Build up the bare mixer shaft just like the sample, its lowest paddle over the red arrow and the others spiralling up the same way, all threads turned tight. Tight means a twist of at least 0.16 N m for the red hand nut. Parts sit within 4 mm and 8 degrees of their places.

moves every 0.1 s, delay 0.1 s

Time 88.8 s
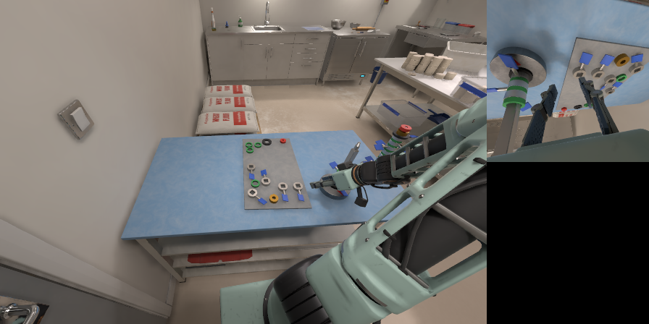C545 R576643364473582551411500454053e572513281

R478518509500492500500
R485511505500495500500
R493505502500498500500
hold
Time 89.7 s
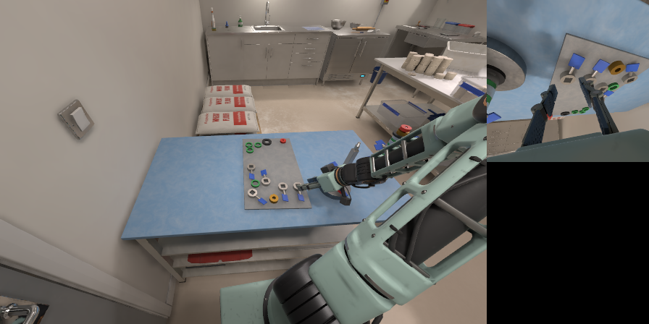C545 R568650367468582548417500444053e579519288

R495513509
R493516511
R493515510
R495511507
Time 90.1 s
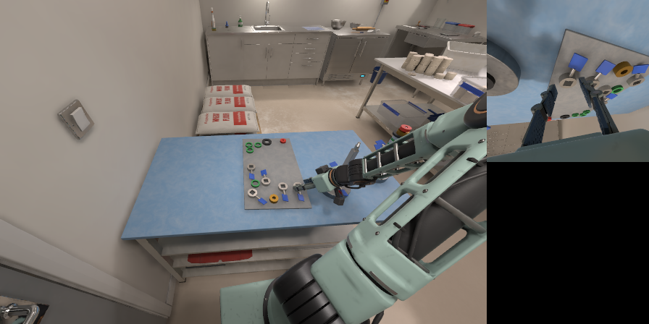C545 R565656371468582548417500444053e583524291

R497508504
R498506504
R499504502
hold
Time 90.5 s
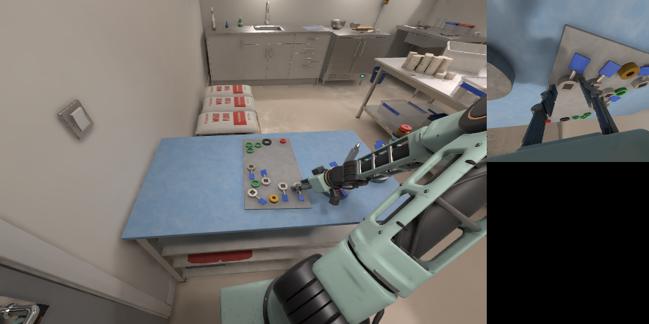C545 R564660373468582548417500444053e586528294

hold
R500500500500500500482
hold
hold
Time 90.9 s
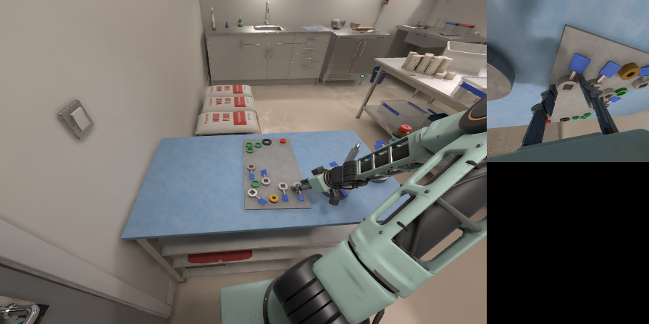C545 R564660373468582548417500444049e587528294

hold
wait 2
R500499500
R500492500500500500490
R500482500500501500500
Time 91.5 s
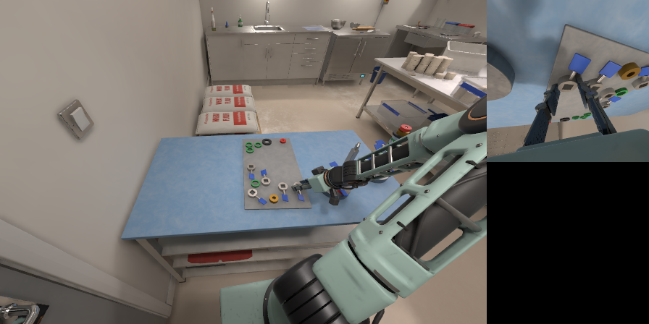C545 R564660373468582548417500444041e587528294

R501468501500503500500
R502455503500506500500
R504450506500512500500
R505451508500517501500
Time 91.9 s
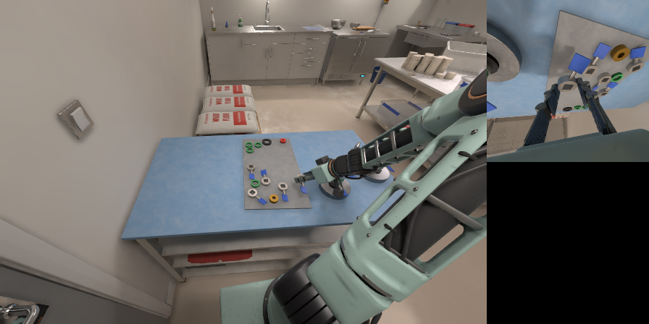C545 R565644374472582550413500451041e575517290

R506453508500518501500
R507453509500518500500
R507452509500519500500
R507452509500520500500
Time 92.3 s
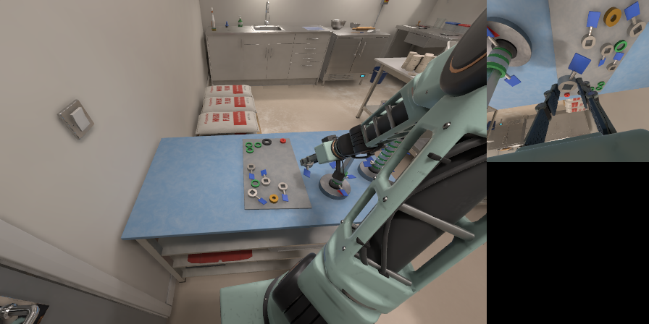C545 R567623378486582556403500477041e554506282

R507453509500519500500
R507453509500519500500
R507453509500519500500
R508454509501520500500
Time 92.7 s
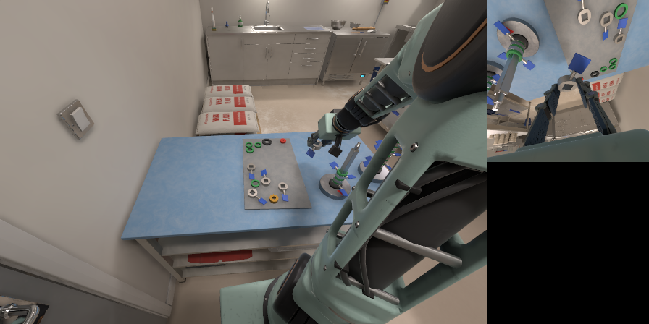C545 R570602381503582557400500506041e539501273

R512462506501520501500
R517468504501520501500
R522478500500519500500
R525486497500519500500
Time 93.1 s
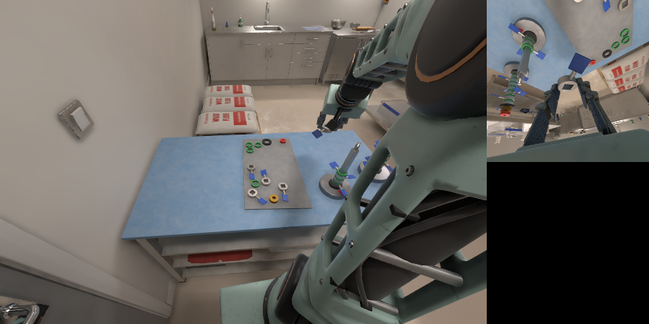C545 R576586383519582554406500534041e534500268

R531494494500520500500
R535502490500520500500
R538509488500519500500
R537511488501517499500
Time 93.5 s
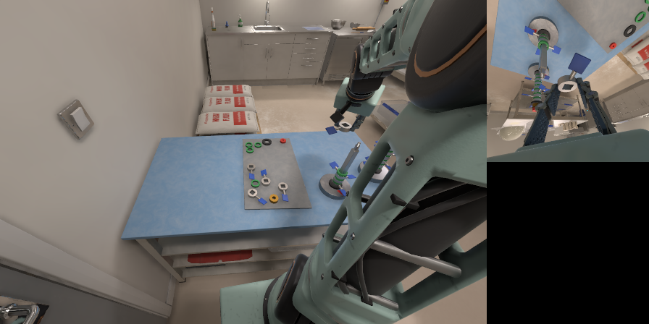C545 R590585380534582545420500560041e535501270

R529510490500513499500
R517506493500508500500
R508502497
hold
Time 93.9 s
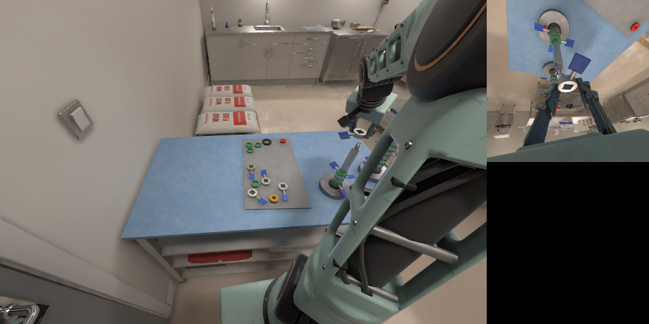C545 R601589376542582539432500573041e538501273

R500500500
hold
R500501499
R502504497
R505508495
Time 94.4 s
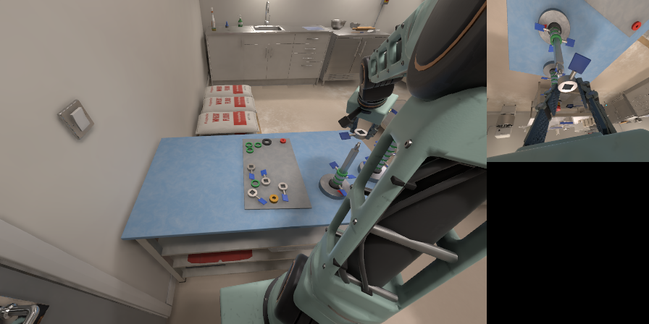C545 R602589376542582539432500573041e538501274

R505512495
R503514496499500500500
R501514498
R500514499
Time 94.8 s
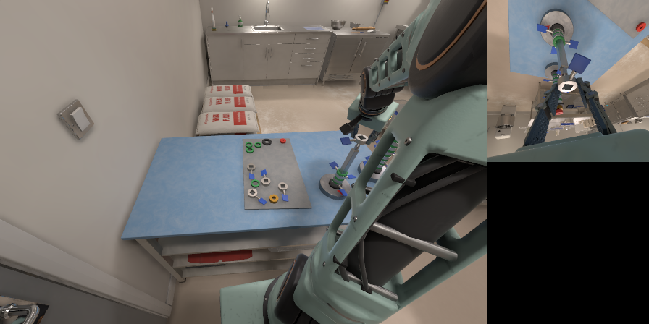C545 R603593374541582539431500573041e539502275

R500514499
R500513500
R500514500
R500515500
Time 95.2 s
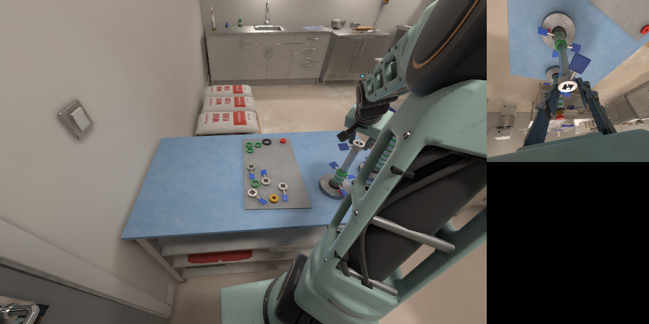C545 R604600374542582539432501573041e541502277

R499518500
R500523499
R500533500e510505515
R500540500
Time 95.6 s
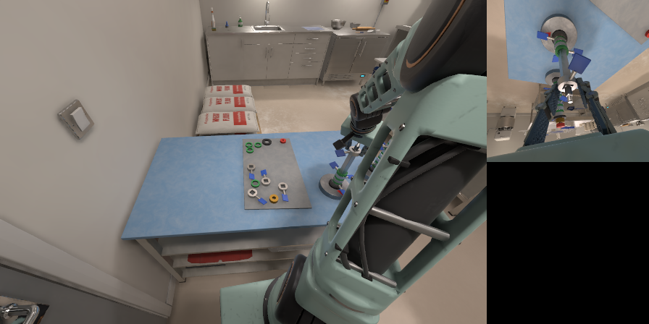C545 R604607374542582538432501573041e542503281

R500542500
R499540499
R499530499
R499521499
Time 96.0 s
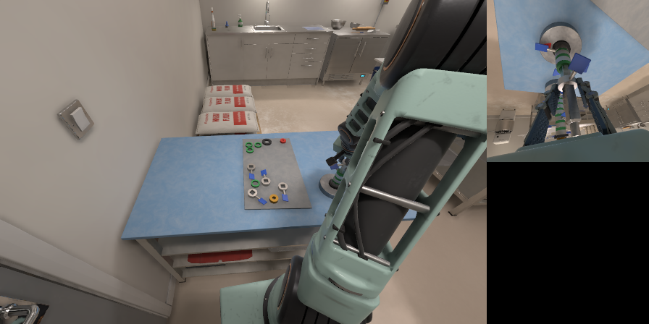C545 R604626374542582539432501573041e545507292

R499513499
R500510500
R500506500
hold
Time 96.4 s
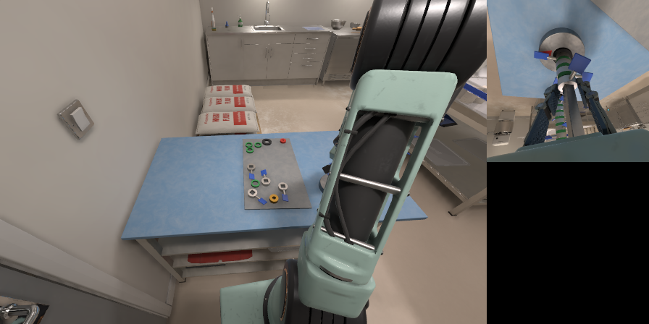C545 R604634374542582539431501573041e542510300

hold
R500501499500500500513
hold
hold
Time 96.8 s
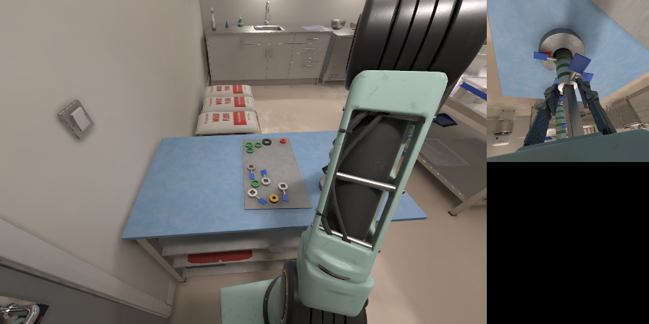C545 R604634374542582539431501573041e541510300

hold
R499499500
R496495497
R491490492
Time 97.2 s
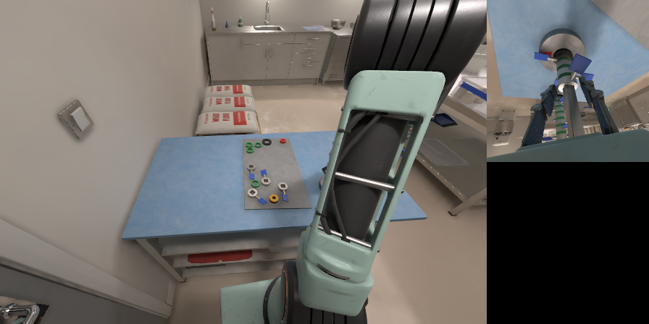C545 R604634374542582539432501573054e541510300

R483482486
R475477483
R469481491500499500500
R465490503500498501500
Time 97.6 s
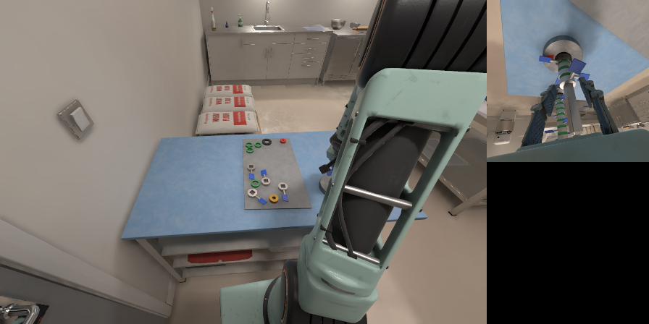C545 R597626369542582539432501573054e538505289

R460500517500497501500e495499500
R458507525500496500500
R458512529499496500500
R459513530499497500500
